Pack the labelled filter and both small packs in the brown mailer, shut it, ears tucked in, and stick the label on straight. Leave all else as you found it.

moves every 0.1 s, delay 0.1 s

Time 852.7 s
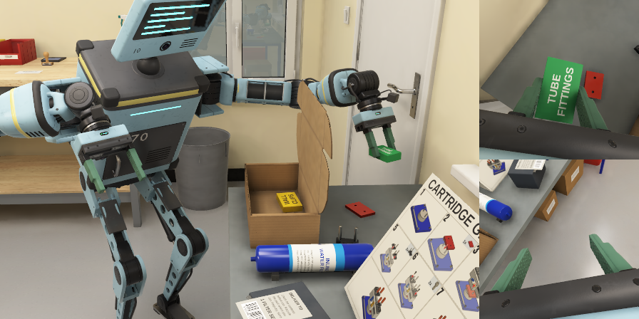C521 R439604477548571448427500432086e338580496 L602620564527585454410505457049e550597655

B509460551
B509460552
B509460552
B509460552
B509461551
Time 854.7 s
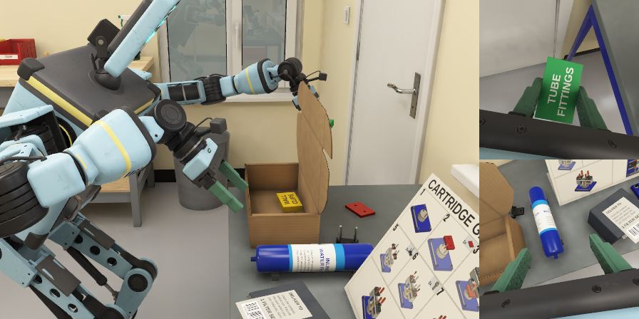C521 R501604463570571492489500401086e410580413 L569620635550585483459505409049e472597670

B505476532
B505477530
B504478528
B504480525
B504482523
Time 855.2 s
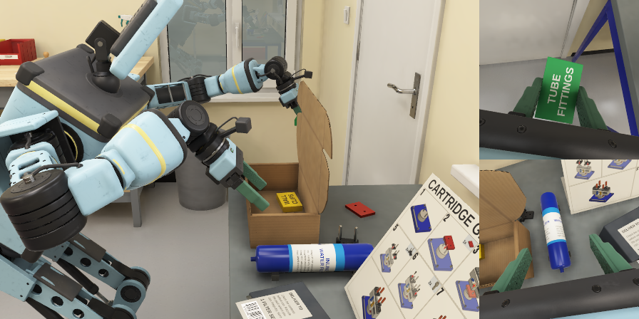C521 R513604465570571501502500400086e430580403 L558620644552585489471505404049e457597667

B503484521
B502486519
B502488516
B502489513
B502491512
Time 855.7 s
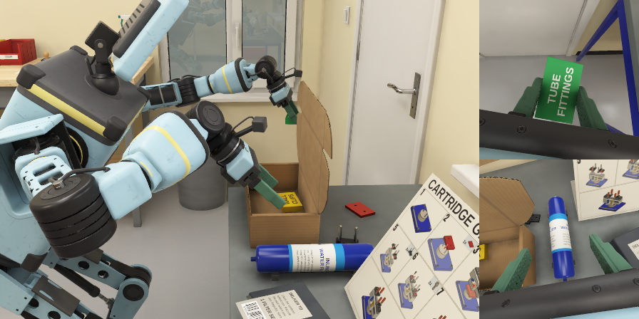C521 R519604467570571506508500400086e439580400 L551620649552585493478505403049e450597665

B502493510
B501495507
B500497504
hold
hold
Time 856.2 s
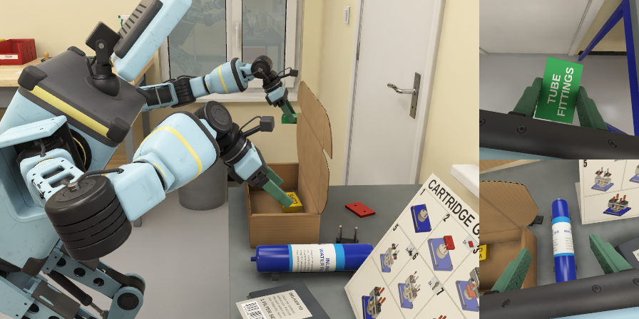C521 R522604468570571508512500401086e444580398 L548620651553585495481505402049e446597663

hold
hold
hold
L495500490500503500500
L490501478501507499500
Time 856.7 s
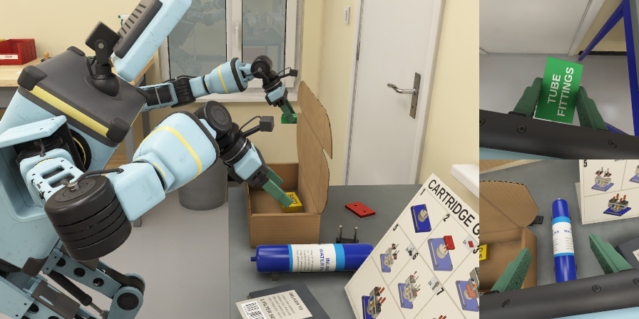C521 R521604468570571508512500401086e444580398 L548620649553585494479505402049e446597664

L486502465502511499500
L482502457502514499500
L480501452502516499500
L480501451501516499500
L480500450501515499500
